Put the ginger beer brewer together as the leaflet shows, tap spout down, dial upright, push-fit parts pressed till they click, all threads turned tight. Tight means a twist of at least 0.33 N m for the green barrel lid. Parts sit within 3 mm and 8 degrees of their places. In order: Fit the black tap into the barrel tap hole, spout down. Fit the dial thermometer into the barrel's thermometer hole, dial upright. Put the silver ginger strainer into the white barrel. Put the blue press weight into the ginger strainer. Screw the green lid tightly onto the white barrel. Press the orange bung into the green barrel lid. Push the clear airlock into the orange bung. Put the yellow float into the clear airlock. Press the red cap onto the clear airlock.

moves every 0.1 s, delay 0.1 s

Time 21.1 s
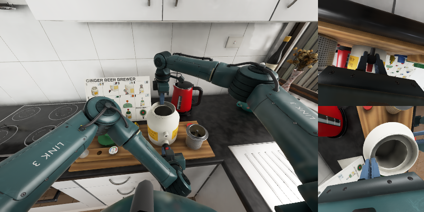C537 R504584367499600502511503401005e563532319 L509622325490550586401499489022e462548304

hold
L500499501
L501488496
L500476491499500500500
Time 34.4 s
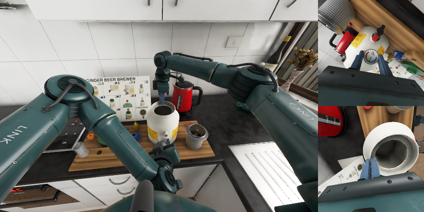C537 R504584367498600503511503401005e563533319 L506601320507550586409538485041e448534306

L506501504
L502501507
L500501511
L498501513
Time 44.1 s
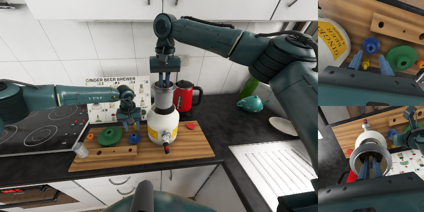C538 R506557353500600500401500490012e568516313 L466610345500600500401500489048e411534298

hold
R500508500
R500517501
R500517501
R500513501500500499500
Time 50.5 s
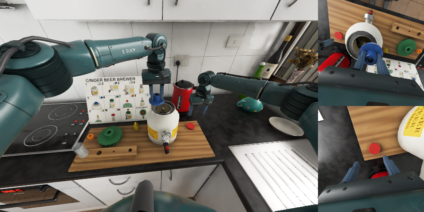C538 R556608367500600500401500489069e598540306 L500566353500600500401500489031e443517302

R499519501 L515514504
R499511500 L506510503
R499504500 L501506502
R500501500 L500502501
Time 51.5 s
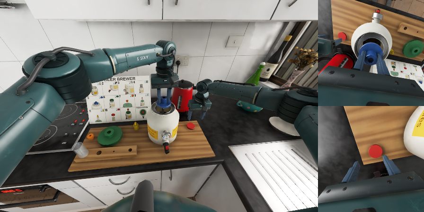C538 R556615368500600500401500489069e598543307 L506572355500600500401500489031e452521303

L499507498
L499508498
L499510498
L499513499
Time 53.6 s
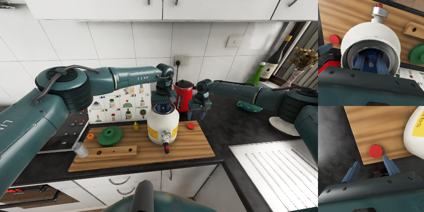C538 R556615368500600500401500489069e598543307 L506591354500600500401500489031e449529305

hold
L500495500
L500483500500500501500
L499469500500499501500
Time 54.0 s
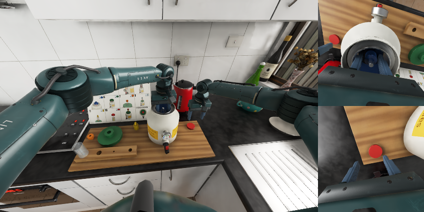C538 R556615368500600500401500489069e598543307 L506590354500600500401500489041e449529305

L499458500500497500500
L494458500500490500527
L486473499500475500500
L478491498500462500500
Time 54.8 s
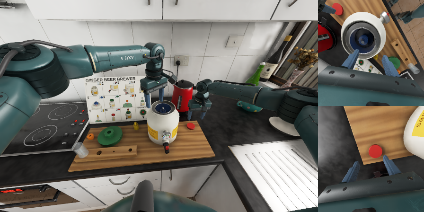C538 R556615367500600500401500489069e598543307 L495573353500600500432500426068e439517302

L471507497500446501500
L471507497500446501500
L471507497500446500500
L471507497500447500500e479491491
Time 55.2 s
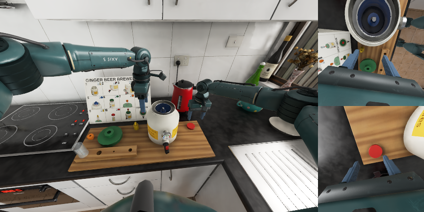C538 R556615368500600500401500489069e598543307 L482576352500600500506500400068e429514300

L471507497500447500500e482490491
L472506497500447501500e483491491
L471507497500446501500e483492491
L471507497500446500500e484491490
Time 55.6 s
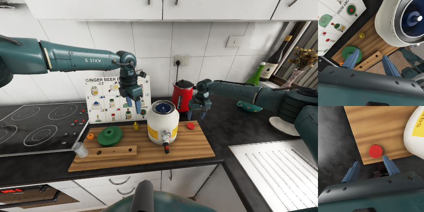C538 R556615368500600500401500489069e598543307 L470579350501600500575499433068e420510296

L471507497500447500500
L471506497500447501500e482499491
L472506497500446501500e480504492
L471507497500446500500e478507492
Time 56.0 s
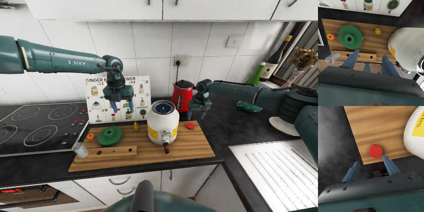C538 R556615368500600500401500489069e598544307 L457582349501600500600499506068e413508292

L471507498500447500500e477510492
L471508497500446500500e479510492
L471509497500446501500e480510491
L472511497500449501500e483508492
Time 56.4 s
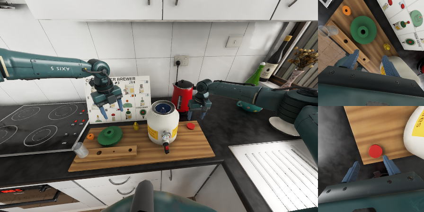C538 R556615368500600500401500489069e598543307 L445585348501600501565499576068e403512288

L475516497500452500500e484512494
L478521498500459500500e487514496
L484526498499469500500e490518499
L489528499500480500500e492519501
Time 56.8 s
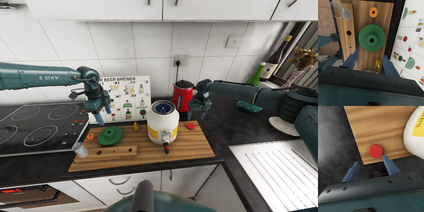C538 R556615368500600500401500489069e598544307 L434592347500600501501499600068e396517285

L495530499500490500500e496518503
L498526500500496500500
L500518500
L500510500
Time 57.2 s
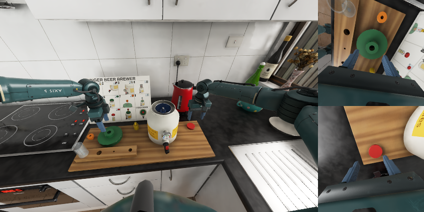C538 R556615368500600500401500489069e598543307 L431604347500600500481500598068e394524286

hold
hold
hold
hold
L501511501
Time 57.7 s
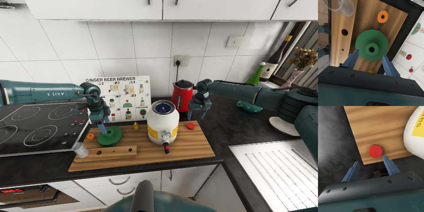C538 R556615368500600500401500489069e598543307 L430607347500600501481499598068e394525286

L501524503
L501532503499500501500
L501532502
L500524500
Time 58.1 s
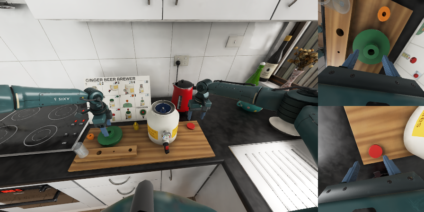C538 R556615368500600500401500489069e598543307 L431615348500600500481500598068e396529289

L499514500
L500506500
hold
hold
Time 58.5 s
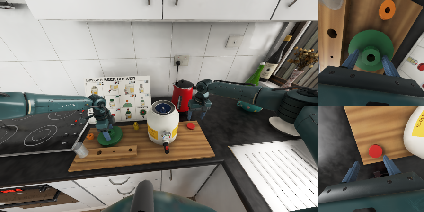C538 R556615368500600500401500489069e598543307 L431622348499600500481500598068e397533290

L500500500500500500466
hold
hold
hold
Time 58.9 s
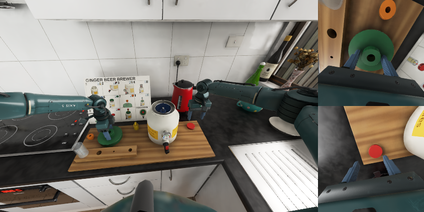C538 R556615368500600500401500489069e598543307 L431622348499600500481500598057e397533290

hold
hold
L500497500
L500486500
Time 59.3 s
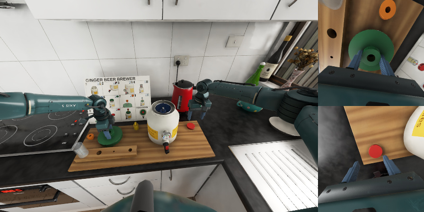C538 R556615368500600500401500489069e598543307 L431622348499600500481500598049e397533290

L500471501
L501457501
L503448500
L509445501
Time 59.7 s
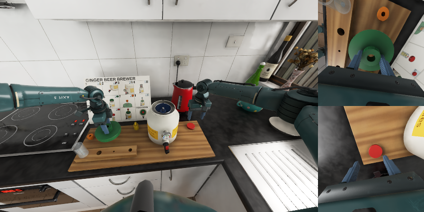C538 R556615368500600500401500489069e598543307 L431609348499600500481500598049e396528288

L516447502
L526452503e515474502
L534457504e521477506
L541464505
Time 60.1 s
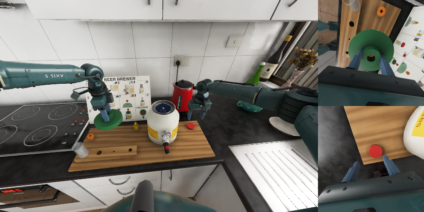C538 R556615368500600500401500489069e598543307 L440587348499600500481500598049e398517287

L546471505
L550476506
L551480505
L552481505
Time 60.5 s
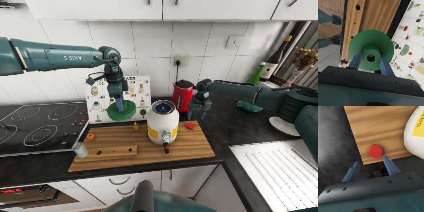C538 R556615368500600500401500489069e598543307 L460574351499600500481500598049e411511292

L552480506
L553480505
L552482505501500500500
L553484505
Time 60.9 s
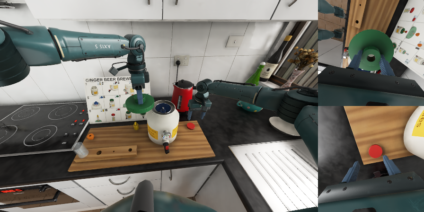C538 R556615368500600500401500489069e598543307 L482566352499600499481500598049e429509297

L552488505
L544499504
L534509503
L519511502
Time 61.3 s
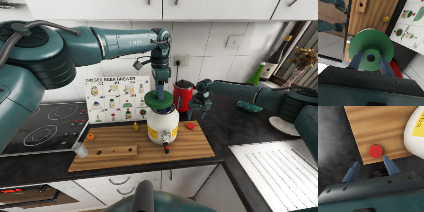C538 R556615368500600500401500489069e597543307 L503563354499600500481500598049e450511299

L510509502
L504506501
hold
L500501500
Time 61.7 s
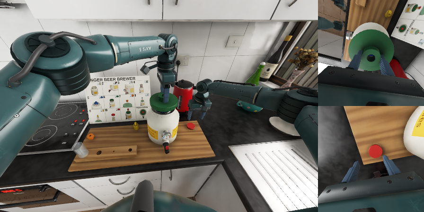C538 R556615368500600500401500489069e598543307 L507567355499600500481500598049e456514300

hold
hold
L499506499
L498512499500500499500
L498516499
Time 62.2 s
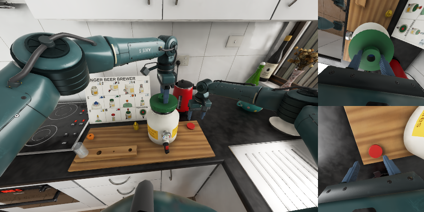C538 R556615368500600500401500489069e598543307 L507568355499600500481500598049e455515300

L499515500
L501515500
L500514500
L500510500
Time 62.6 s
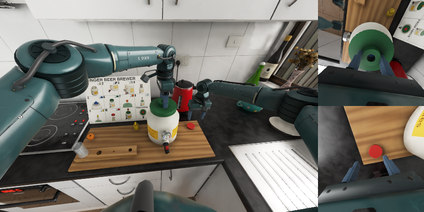C538 R556615368500600500401500489069e598543307 L506574355500600500481500598049e453517301

hold
hold
L499506500499512500500
L499505500499525500500
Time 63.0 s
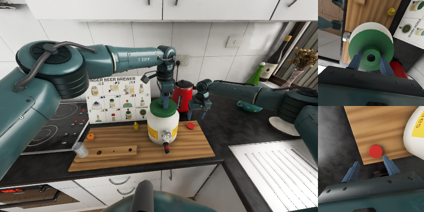C537 R556615368500600500401500489069e598543307 L507575355500600500483500598049e453517302

L499505500499540500500
L499505500499551500500
L498505500499557500500
L498505501499558500500
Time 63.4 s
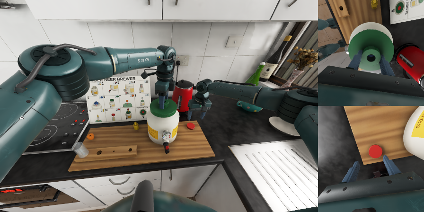C537 R556615368500600500401500489069e598543307 L507575355500600500543500590049e453519302

L498505501499558500500
L498505501499558500500
L499505501499559500500
L499505502499558500500
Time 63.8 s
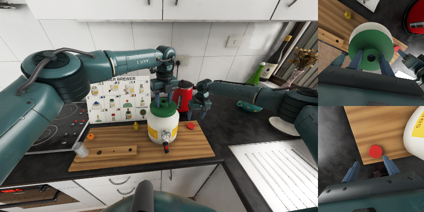C537 R556615368500600500401500489069e598543307 L506576354500600500596500527049e451521303

L499505502499558500500
L500505502499558500500e500503500
L500505501499558500500
L500505501499558500500
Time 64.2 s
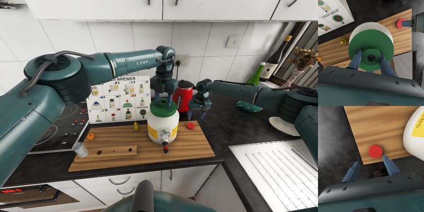C537 R556615368500600500401500489069e598544307 L506576355500600501584500446049e451523303

L501505501499558500500
L501505501500558500500
L501505500500559500500
L502504500500558500500
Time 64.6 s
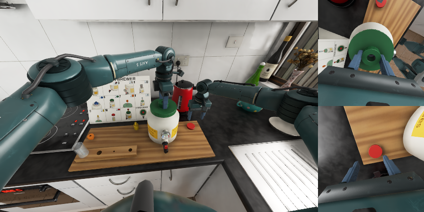C537 R556615368500600500401500489069e598543307 L506576355500600501516501401049e451524304

L502504500500559500500
R500500500 L502505499500559500500
L502505499500558500500
L502505499500559500500
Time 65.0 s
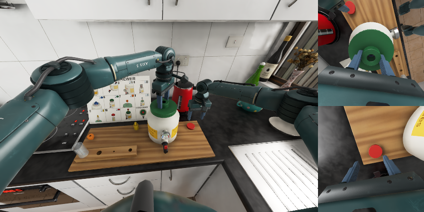C538 R556615368500600500401500489069e598543307 L506576355500600501436501423049e451526304

L501505500500558500500
L501505499500558500500
L501505499500558500500
L500504499500556500500
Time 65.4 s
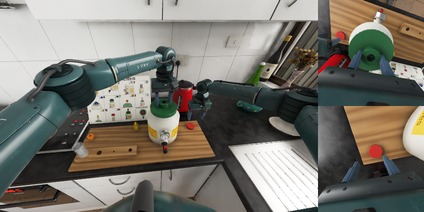C538 R556615368500600500401500489069e598543307 L506576355500600501400500497049e451527304

L500502499500547500500
L500500499500534500500
L499500499500518500500
hold
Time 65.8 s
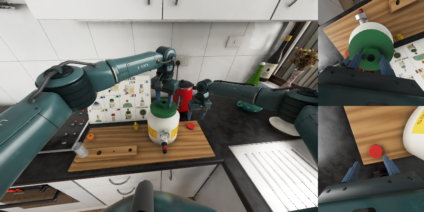C538 R556615367500600500401500489069e598543307 L507576355500600500416500554049e451528304

hold
hold
L499500500500500500511
hold
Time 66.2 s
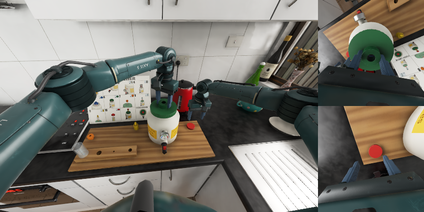C538 R556615367500600500401500489069e598543307 L506576355500600500417500556049e451528304

L500500500
hold
L501500500500499500500
L500498500500490500500
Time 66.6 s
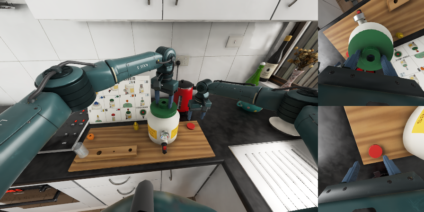C538 R556615367500600500401500489069e598543307 L506576355500600500417500556060e451528304

L500497500500478500500
L500497501500464500500
L500498501500454500500
L500499500500449500500
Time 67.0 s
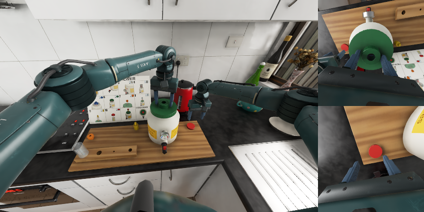C538 R556615367500600500401500489069e598543307 L506575355500600500402500519060e451528304

L500500500500447500500
L499500500500447500500e501495500
L500500500500447500500
L500501500500447500500
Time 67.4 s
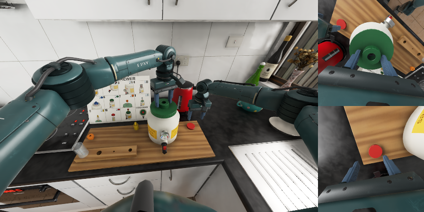C538 R556615367500600500401500489069e598543307 L506575355500600500416500446060e451526304

L500501500500446500500
L499500500500446500500
L499499500500447500500
L500500500500446500500
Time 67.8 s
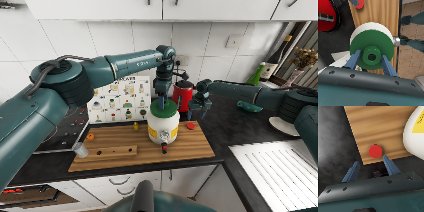C538 R556615367500600500401500489069e598543307 L506575355500600500480500402060e451525304

L500500500500446501500
L500500499500446501500
L500500499500447500500
L500500500500447500500
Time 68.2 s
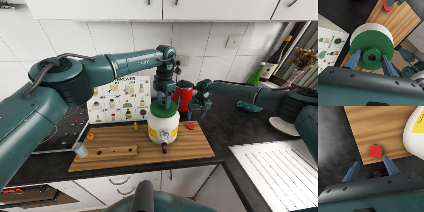C538 R556615367500600500401500489069e598543307 L506575355500600500556500417060e452524303

L499500500500446500500e500493498
L500500500500446500500
L500500499500447501500
L501500499500448501500
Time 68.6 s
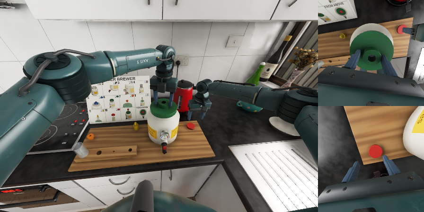C538 R556615367500600500401500489069e598543307 L506575355500600500598500481060e452522303

L500501500501450500500
L500502500501459500500
L500503500500470500474
L501503500499484500500
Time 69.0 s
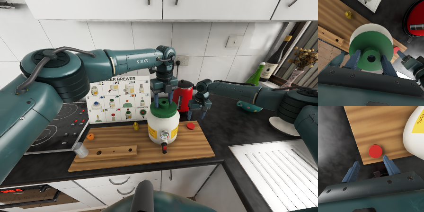C538 R556615367500600500401500489069e598543307 L506576355500600500589500545060e452520303

L500502500
hold
hold
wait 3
L499503500500511500500
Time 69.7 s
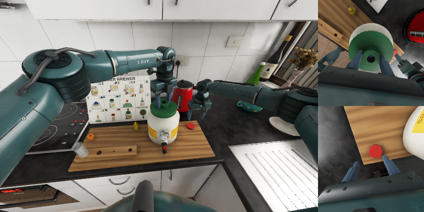C538 R556615367500600500401500489069e598543307 L506576355500600500585500553048e452521303

L499505500500524500500
L499506500500538500500
L499508500500548500500
L499509500500553500500
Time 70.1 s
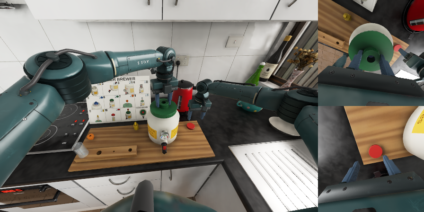C537 R556615368500600500401500489069e598543307 L506576355500600500597500524048e452522303

L499510500500555500500
L499512501500556500500
L498513501500556499500
L498514501499556499500
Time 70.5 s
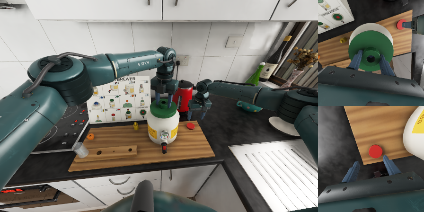C537 R556615368500600500401500489069e598544307 L506576355499600500586501449048e452524304

L498516501499556500500
L498516501499556500500
L498517502499556500500
L498517502499556500500
